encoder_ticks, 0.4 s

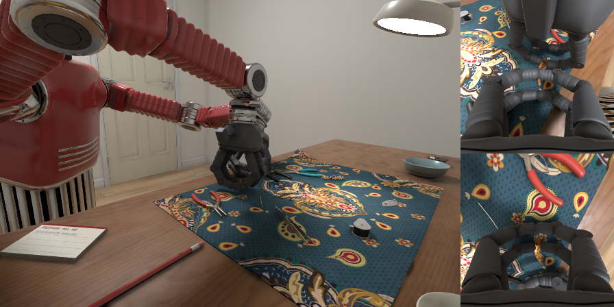R joints 134 32 -124 89 -68 80 75, 609 -227 3, -6 -12 -99, -88 48 -1, 0, tips 19 -8 130, 18 5 130, -18 12 131, -18 -11 131. L joints 91 5 -66 61 -72 66 -146, 637 -169 16, -14 -80 -59, -98 17 0, 0, tips 19 6 131, 18 -5 132, -18 -6 128, -18 5 127. Torso joints 185. Camera 594 -757 222, 0 97 -25, 100 1 2
3568,2409,636,3056,1269,2961,2906,0,19,-8,130,18,5,130,-18,12,131,-18,-11,131,3079,2110,1294,2740,1223,2801,386,0,19,6,131,18,-5,132,-18,-6,128,-18,5,127,185

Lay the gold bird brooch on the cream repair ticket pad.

3567,2410,636,3056,1268,2961,2906,22,19,-20,132,18,19,130,-18,19,131,-18,-19,131,3077,2110,1294,2739,1223,2801,384,0,19,-3,126,18,8,123,-18,-2,125,-18,1,125,185
